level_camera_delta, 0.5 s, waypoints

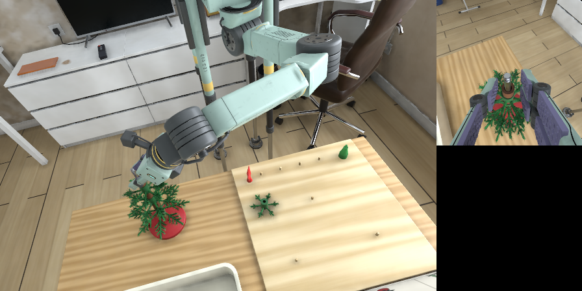R -259 474 339, -68 71 19, 27 0 96, 32. Camera 718, -11 75 65, 99 15 0

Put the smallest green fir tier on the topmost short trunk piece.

R552474487500502500500
